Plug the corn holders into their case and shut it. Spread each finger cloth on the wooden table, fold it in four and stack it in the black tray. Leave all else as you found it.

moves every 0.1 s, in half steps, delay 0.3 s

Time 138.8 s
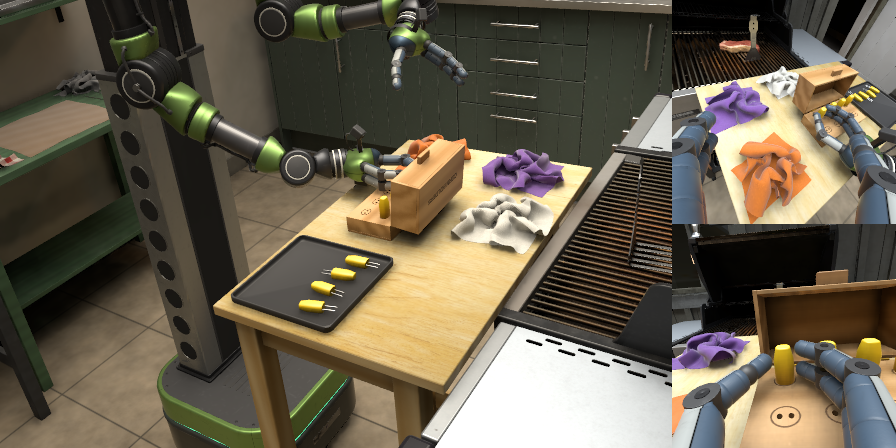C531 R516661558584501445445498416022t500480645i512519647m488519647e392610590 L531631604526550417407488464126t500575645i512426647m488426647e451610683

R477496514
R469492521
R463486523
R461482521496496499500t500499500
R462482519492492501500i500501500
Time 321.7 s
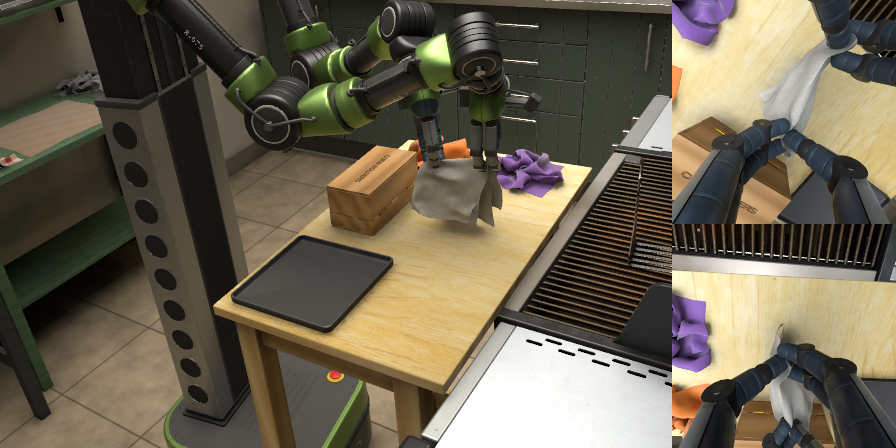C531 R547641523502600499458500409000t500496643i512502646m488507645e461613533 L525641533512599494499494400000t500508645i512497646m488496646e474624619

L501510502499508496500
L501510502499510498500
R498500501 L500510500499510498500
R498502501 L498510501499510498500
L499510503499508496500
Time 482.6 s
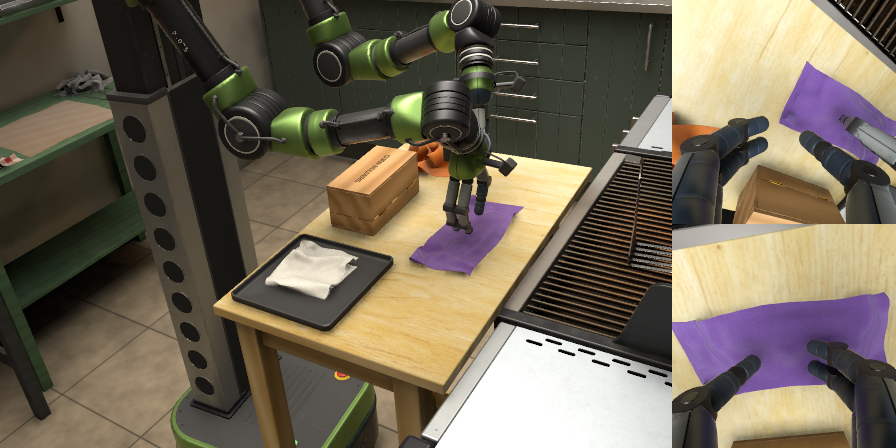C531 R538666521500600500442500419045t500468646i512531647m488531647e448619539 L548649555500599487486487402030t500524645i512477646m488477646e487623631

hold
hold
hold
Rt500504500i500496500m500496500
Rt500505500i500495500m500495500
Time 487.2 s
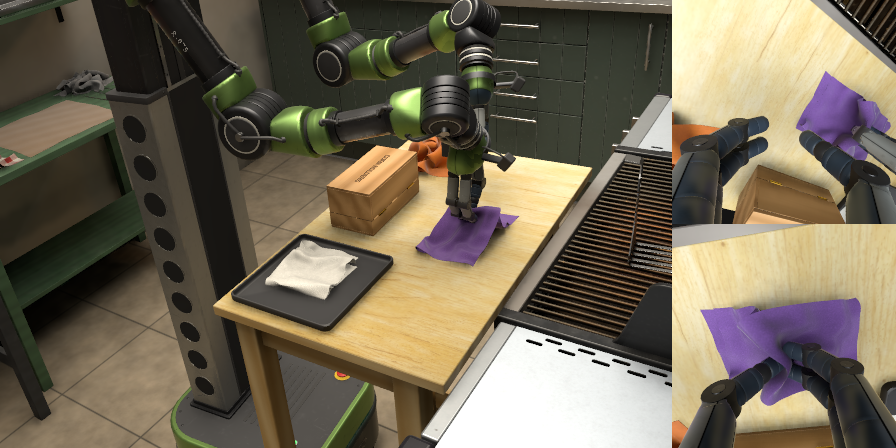C531 R538661522500600501441501419000t500493645i512508646m488506646e448619540 L548649555500599487486487402030t500524645i512477646m488477646e487623631

R496434499
R496434499500506500500
R496434499
R496438499500506500500
R496446499
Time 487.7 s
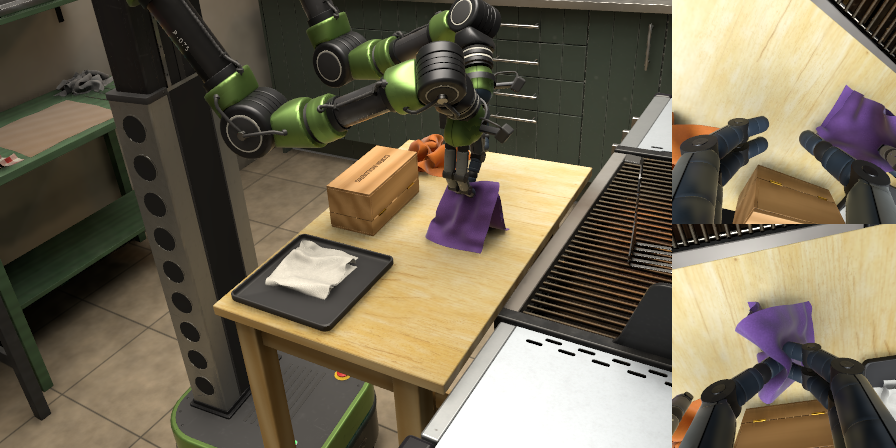C531 R537649521500600501438501421000t500493645i512508646m488506646e449618539 L548649555500599487486487402030t500524645i512477646m488477646e487623631

R496462501
R498480501
hold
hold
R498498501
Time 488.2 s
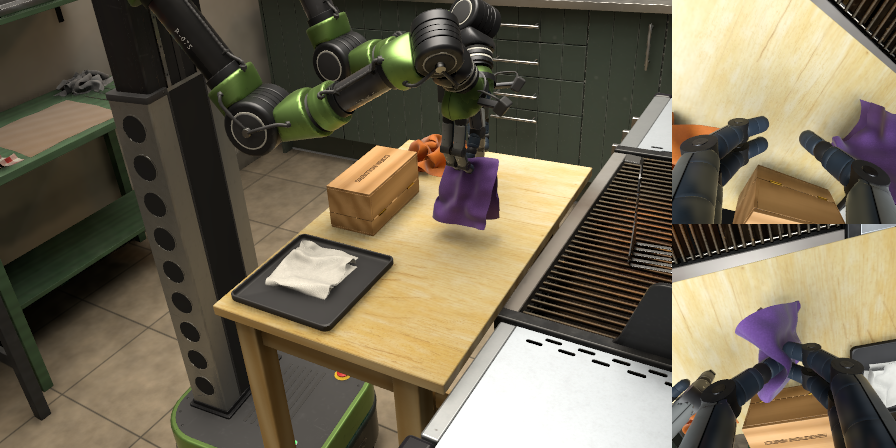C531 R537638521500600500436501423000t500493645i512508646m488506646e452616538 L548649555500599487486487402030t500524645i512477646m488477646e487623631

hold
hold
hold
hold
hold
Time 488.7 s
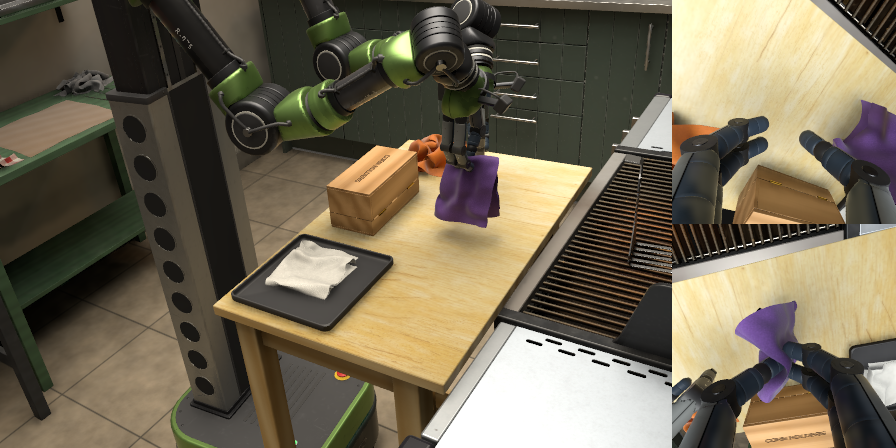C531 R537638521500600501436501423000t500493645i512508646m488506646e452616538 L548649555500599487486487402030t500524645i512477646m488477646e487623631

hold
hold
hold
hold
hold
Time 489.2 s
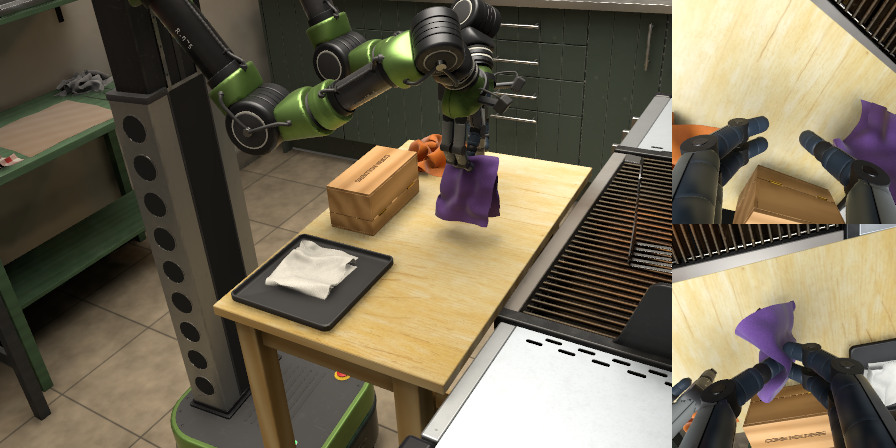C531 R537638521500600501436501423000t500493645i512508646m488506646e452616538 L548649555500599487486487402030t500524645i512477646m488477646e487623631

hold
hold
hold
hold
hold
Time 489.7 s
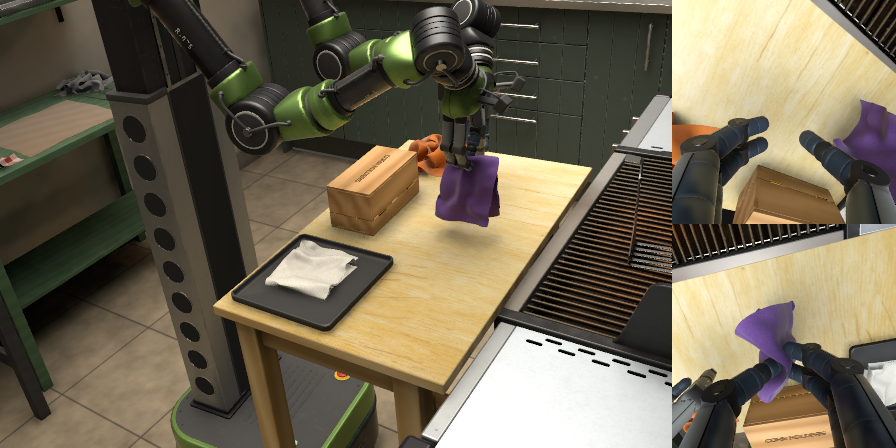C531 R537638521500600501436501423000t500493645i512508646m488506646e452616538 L548649555500599487486487402030t500524645i512477646m488477646e487623631

hold
hold
hold
hold
hold
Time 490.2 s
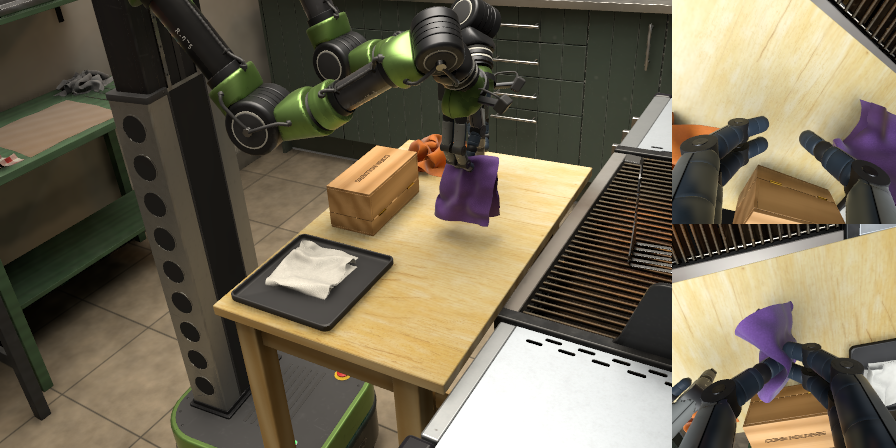C531 R537638521500600501436501423000t500493645i512508646m488506646e452616538 L548649555500599487486487402030t500524645i512477646m488477646e487623631

hold
R497498499 B500502499
R494498496 B500504499
R494498494 B500506498
R494498494 B500507498
R492498490 B500509498
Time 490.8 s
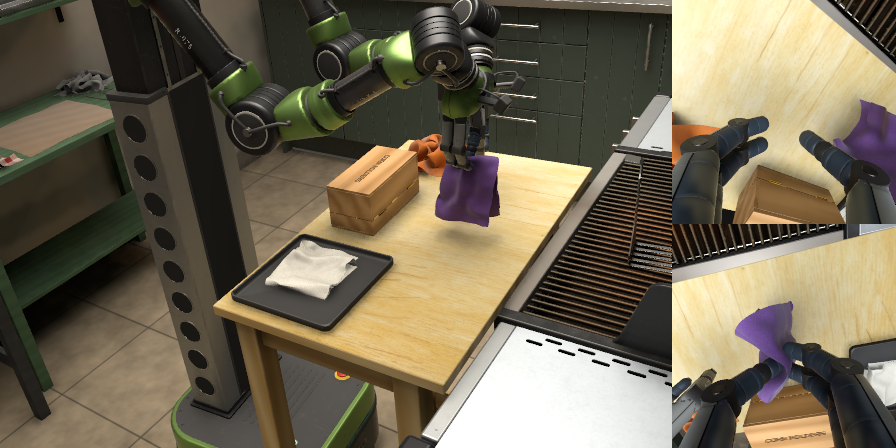C531 R537638521500600501436501423000t500493645i512508646m488506646e452616538 L548649555500599487486487402030t500524645i512477646m488477646e487623631

R492498488498498501500 B501510497
R491498484 B501511497
R490498482 B500512497
R487498481500498500500 B500513496
R485498480 B500514495
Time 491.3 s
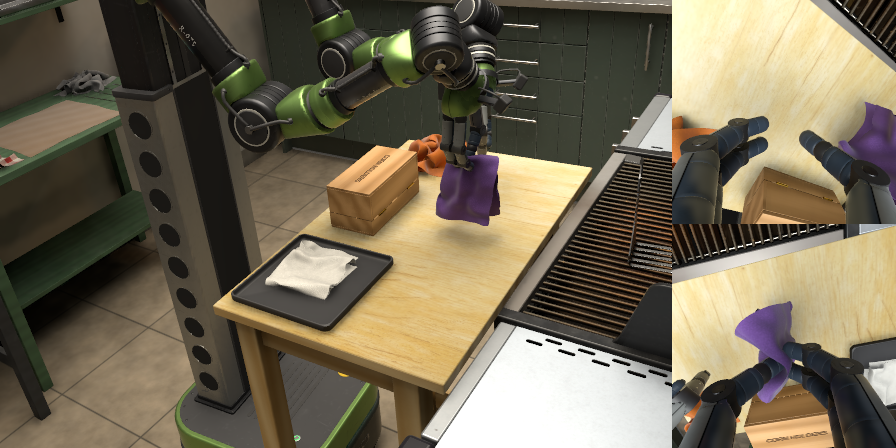C531 R537638521500600500435500424000t500493645i512508646m488506646e453616540 L550649558500599487485487402030t500524645i512477646m488477646e489623634

R484498478500498500500 B501515496
R486500477500498500500 B501516496
R488498477 B500516495
R487500475500496500500 B500517495
R484498476 B501517495
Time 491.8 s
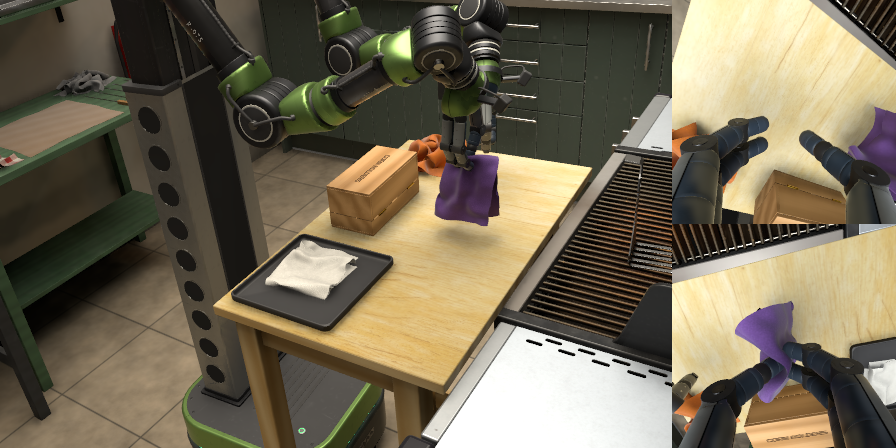C531 R537638521500600500435500424000t500493645i512508646m488506646e455616545 L553649563500599487483487402030t500524645i512477646m488477646e494623640

R484498476 B501516495
R486498475500498500500 B500515496
R486498475 B500515496
R484498478500498500500 B500515495
R486498477 B501515496
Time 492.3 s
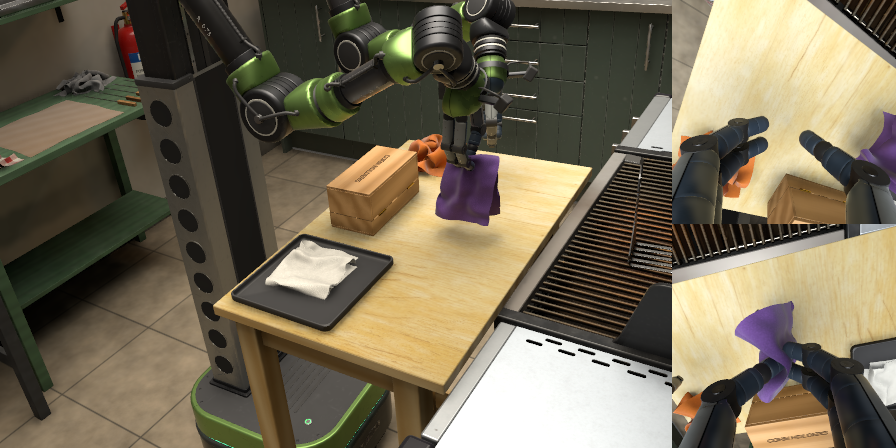C531 R537638521500600500435500424000t500493645i512508646m488506646e457616549 L557649567500599487482487403030t500524645i512477646m488477646e498623645

R487500479500498500500 B501513496
R490500482 B500512496
R490500482500498500500 B500511497
R489496485 B500510498
R489496487498498501500 B500508498
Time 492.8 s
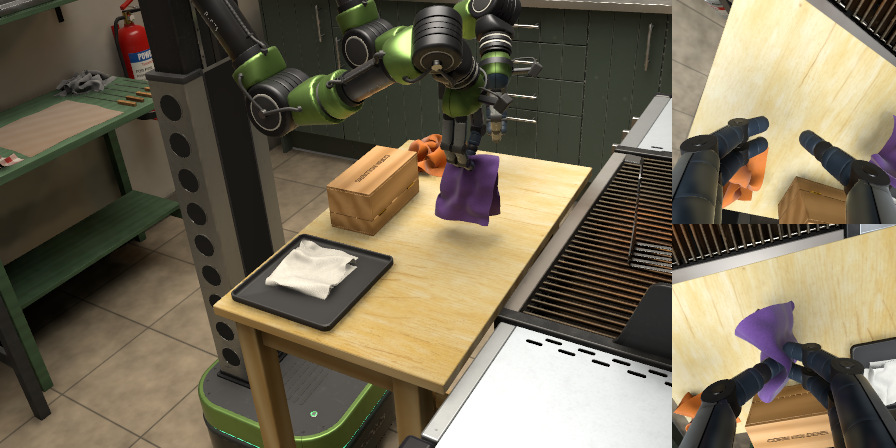C531 R537638521500600500435500424000t500493645i512508646m488506646e460616553 L560649572499599487480487403030t500524645i512477646m488477646e503623651

R492498490 B500506498
R493498492500498500500 B500505498
hold
B500501500
hold
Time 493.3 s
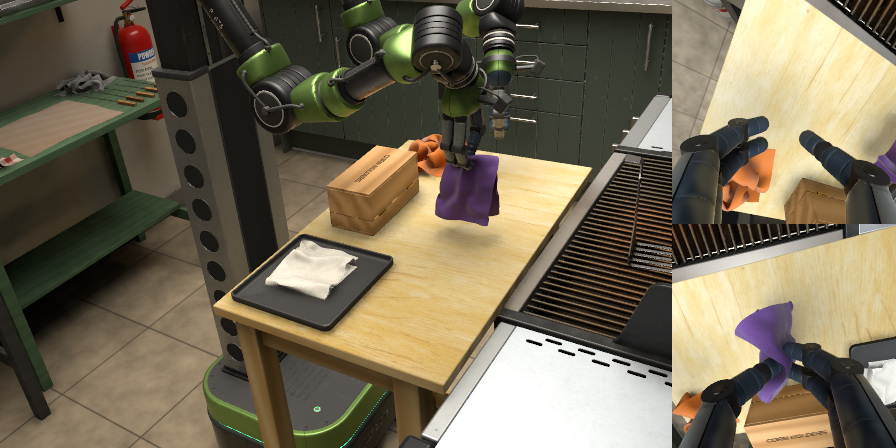C531 R537638521500600500435500424000t500493645i512508646m488506646e461615555 L562649575499599487479487403030t500524645i512477646m488477646e505624654

hold
hold
hold
hold
hold
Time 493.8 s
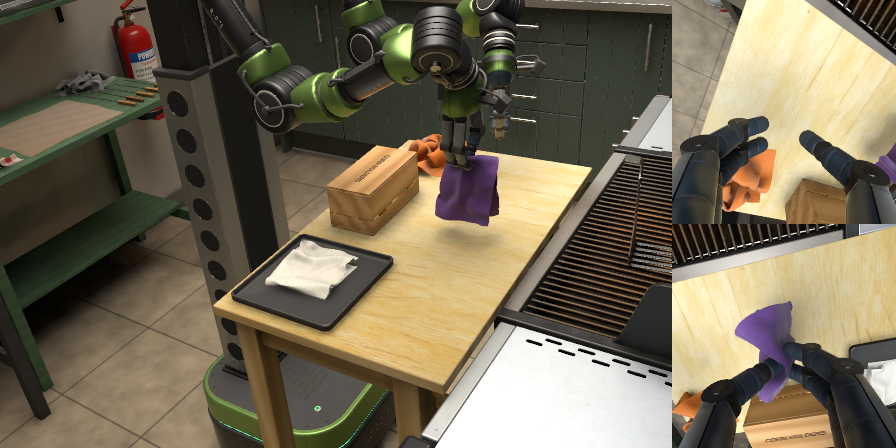C531 R537638521500600500436500423000t500493645i512508646m488506646e461615555 L562649575499599487479487403030t500524645i512477646m488477646e506623655

hold
hold
hold
R490498495499506498500
R479496488499514498500
R468496479499524496500
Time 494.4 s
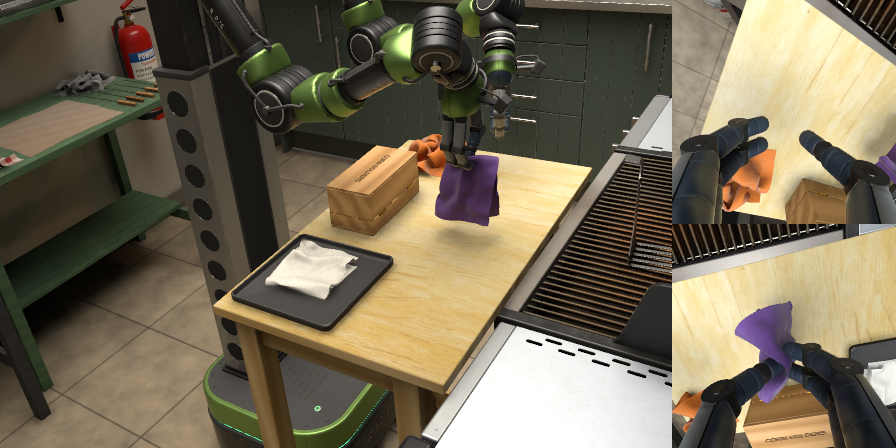C531 R537638521500600500436500423000t500493645i512508646m488506646e461615555 L562649575499599487479487403030t500524645i512477646m488477646e506623655

R457496472498530494500
R451498468498534492500
R451496466498536492500
R451496466498538492500
R451496466498538494500
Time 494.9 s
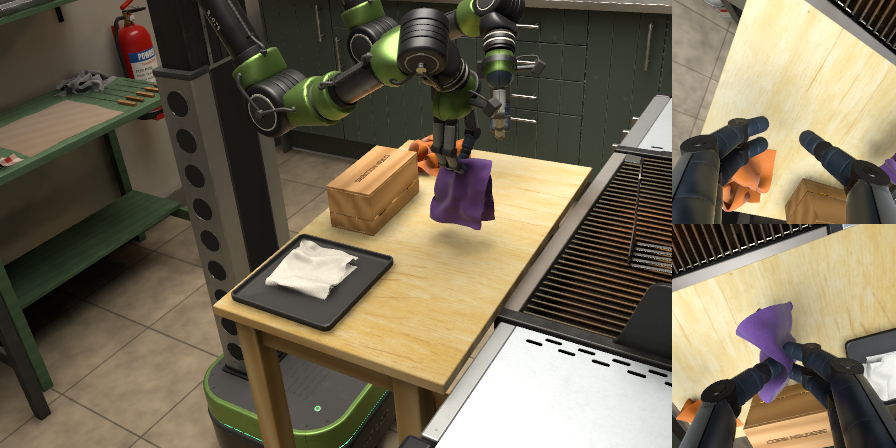C531 R533637518502600500428501431000t500493645i512508646m488506646e457617556 L562649575499599487479487403030t500524645i512477646m488477646e506623655

R451496466498538494500
R451496466498536494500
R451496466498536492500
R451496466498536492500
R450496468498538492500
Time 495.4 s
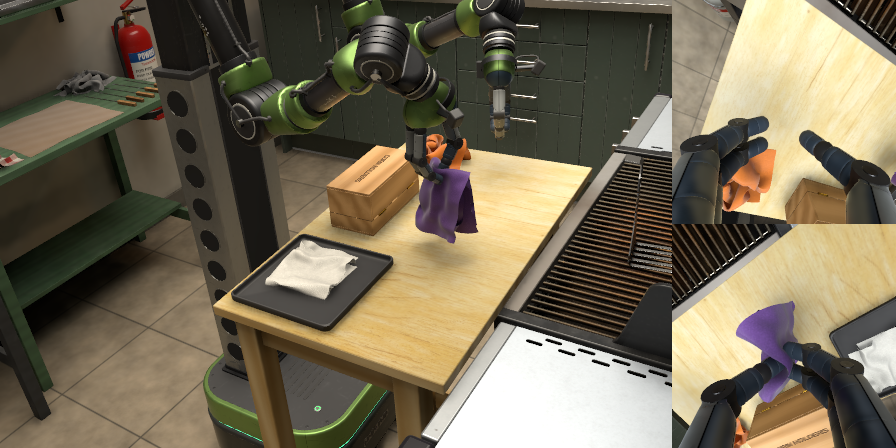C531 R522637509507600497411505455000t500493645i512508646m488506646e447622558 L562649575499599487479487403030t500524645i512477646m488477646e506623655

R450498470500538494500
R451498474500538494500
R452500476500538494500
R451500480500536494500
R452500482502536493500
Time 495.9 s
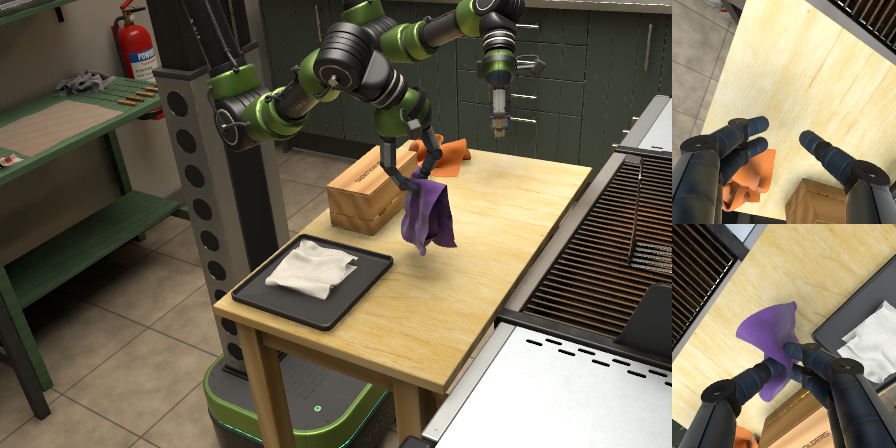C531 R513636503511599494403509478000t500493645i512508646m488506646e441624560 L562649575499599487479487403030t500524645i512477646m488477646e506623655

R455500483502534493500
R458502487503532495500
R460502488503532495500
R460502488503532495500
R460502488503532495500
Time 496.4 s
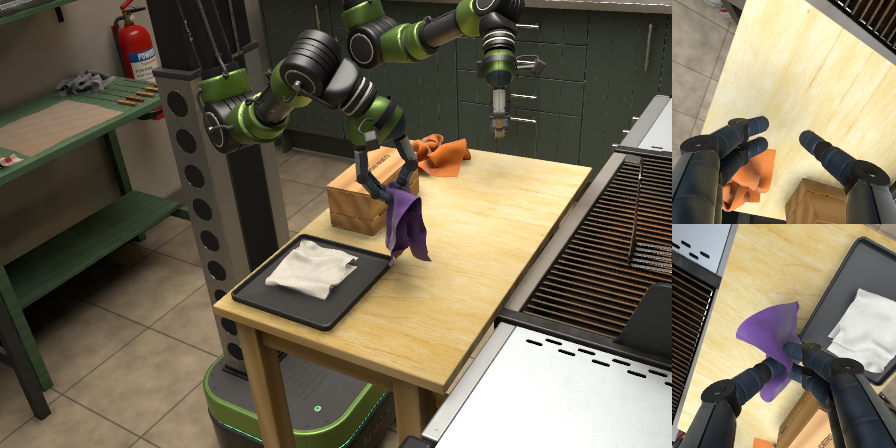C531 R503637498514599492401514504000t500493645i512508646m488506646e435627564 L562649575499599487479487403030t500524645i512477646m488477646e506623655

R458502488501530496500
R461502490501530496500
R461500490503530495500
R461502490503530495500
R460500488503530495500
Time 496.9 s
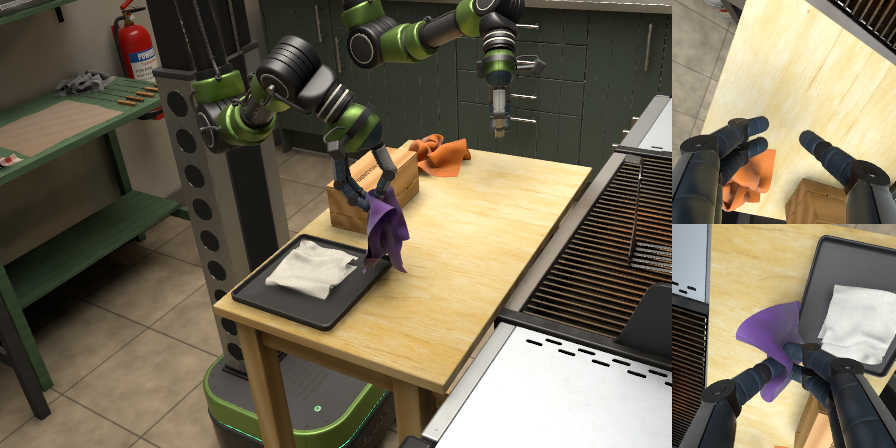C531 R495637495515598491405517526000t500493645i512508646m488506646e430628569 L562649575499599487479487403030t500524645i512477646m488477646e506623655

R463502489503528495500
R470500493501524497500
R480500496
R489498499500508500500
hold
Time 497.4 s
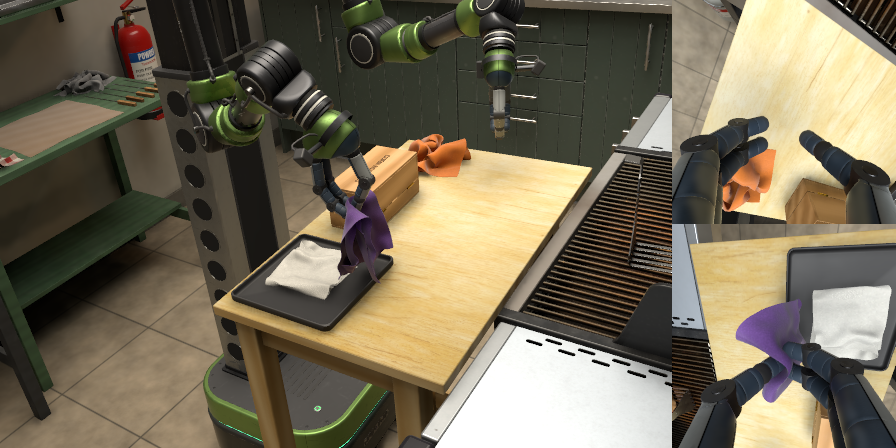C531 R487638492517598489414520546000t500493645i512508646m488506646e427629572 L562649575499599487479487403030t500524645i512477646m488477646e506623655

hold
hold
hold
hold
R501510502499500498500
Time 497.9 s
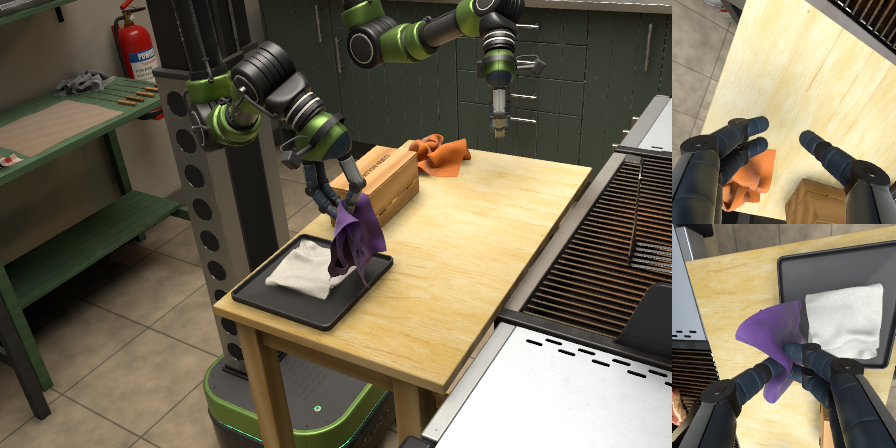C531 R484638491517598489417520552000t500494645i512507646m488506646e426630573 L562649575499599487479487403030t500524645i512477646m488477646e506623655

R503520501
R503530501499500496500
R499532503
R490528508496500495500
R479522513496500495500
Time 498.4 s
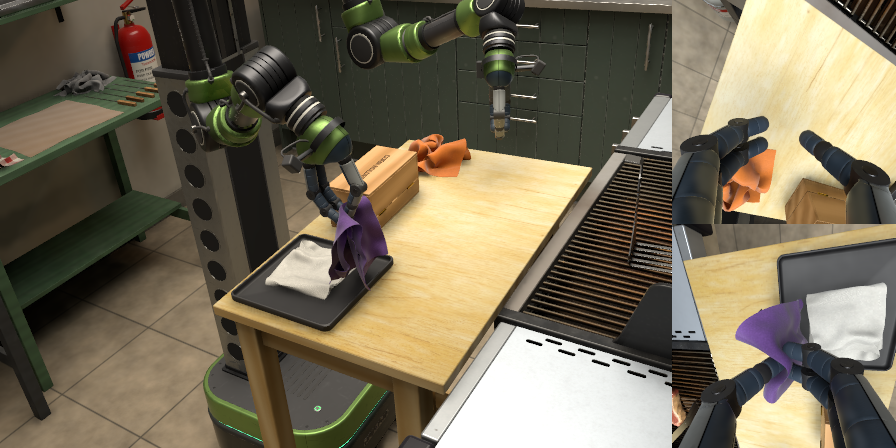C531 R485641491518598488417521552000t500493645i512508646m488506646e426630575 L562649575499599487479487403030t500524645i512477646m488477646e506623655

R473518519496500495500
R469516521496500495500
R470518523
R471520522497500497500
R469524521497500497500
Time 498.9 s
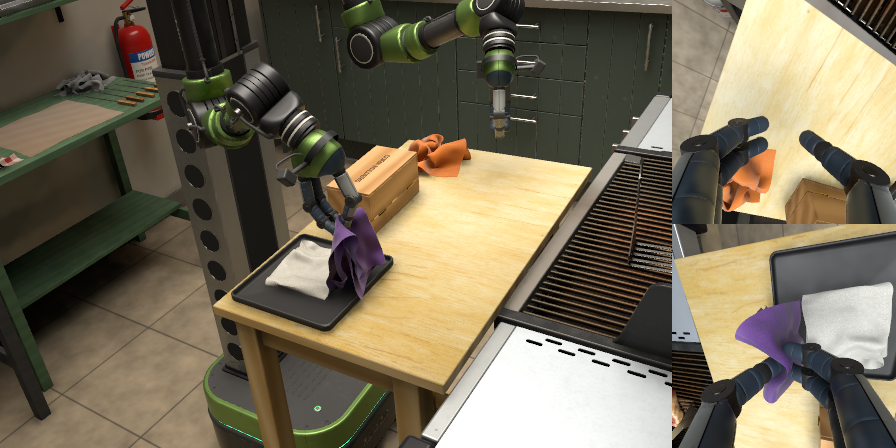C531 R482646492521597486418525552000t500493645i512508646m488506646e423631580 L562649575499599487479487403030t500524645i512477646m488477646e506623655

R467526521497500497500
R466528524497500497500
R466530524498500494500
R466530524
R466530524499500496500
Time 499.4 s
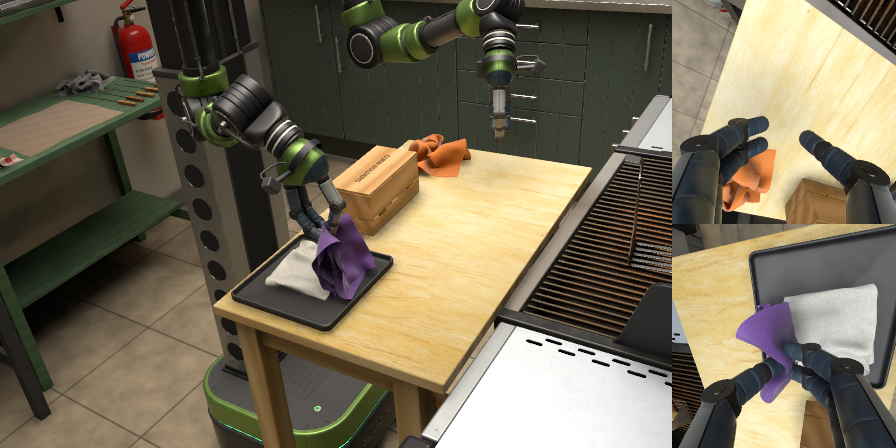C531 R476651497523596484419528551000t500493645i512508646m488506646e419631589 L562649575499599487479487403030t500524645i512477646m488477646e506623655

R466530524497500497500
R466530524497500497500
R466530524496500495500
R466530524
R468528523497500497500
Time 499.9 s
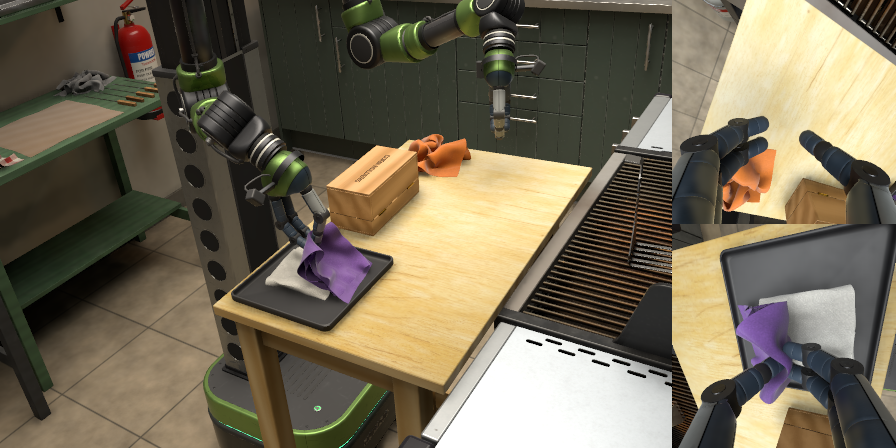C531 R468658502526595483420531551000t500493645i512508646m488506646e415630601 L562649575499599487479487403030t500524645i512477646m488477646e506623655

R471528520497500497500
R474524517
R480520515
R481518513499500498500
R485516511
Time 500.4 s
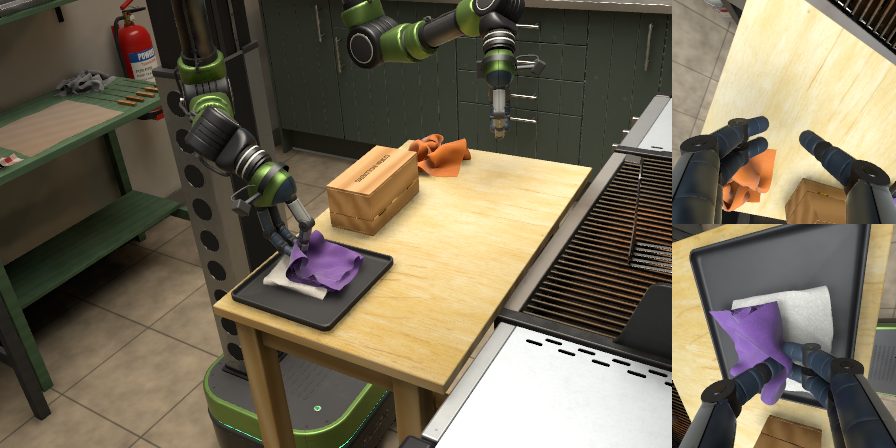C531 R462664506529594481420534550000t500493645i512508646m488506646e415628609 L562649575499599487479487403030t500524645i512477646m488477646e506623655

R488510508
hold
hold
hold
hold
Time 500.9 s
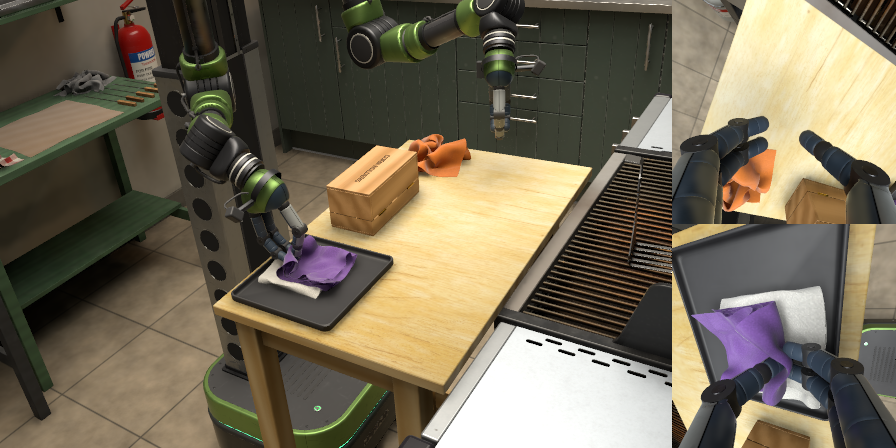C531 R459667507530594481421535550000t500493645i512508646m488506646e415627612 L562649575499599487479487403030t500524645i512477646m488477646e506623655

hold
R497498503t500513494i500490496m500491496
R495496504501500502500t500501498i500500498m500501498
R493496504501500504500t500487500i500511500m500513500
R493496504504500505500t500482501i500515500m500517500
R493496504504500505500t500483502i500514501m500516501
R494496506504500505500t500492501m500508501
R494496506504500505500i500503500
